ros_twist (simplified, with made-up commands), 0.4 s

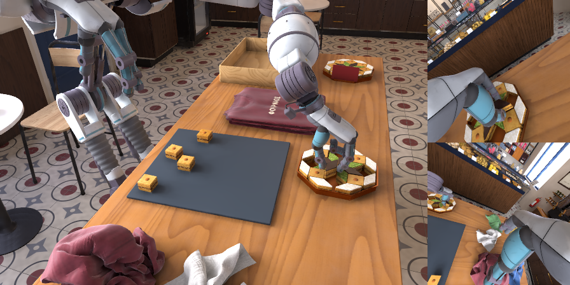R 573 -391 406, 0 0 -100, 100 0 0, 119, tips 21 -14 152, 30 130 154, 6 130 155. L 882 39 61, 1 0 -100, -95 -32 -1, 12, tips 22 -35 153, 23 -80 155, 9 -55 82. Base. Camera 1122 -764 652, -53 65 -54, 79 61 -5

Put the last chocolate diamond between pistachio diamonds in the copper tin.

right_twist: {linear: {x: 0.000, y: 0.000, z: 0.000}, angular: {x: 0.00, y: 0.00, z: 0.00}}
right_gripper: {position: 0.119}
right_thumb: {thumb_x: 0.000, thumb_y: 0.000, thumb_z: 0.000}
right_index: {index_x: 0.000, index_y: 0.000, index_z: 0.000}
right_middle: {middle_x: 0.000, middle_y: 0.000, middle_z: 0.000}
left_twist: {linear: {x: -0.001, y: -0.001, z: -0.013}, angular: {x: 0.00, y: 0.00, z: 0.00}}
left_gripper: {position: 0.011}
left_thumb: {thumb_x: -0.002, thumb_y: 0.018, thumb_z: 0.005}
left_index: {index_x: -0.002, index_y: -0.018, index_z: 0.004}
left_middle: {middle_x: 0.000, middle_y: 0.000, middle_z: -0.002}
cmd_vel: {linear: {x: 0.000, y: 0.000}, angular: {z: 0.000}}
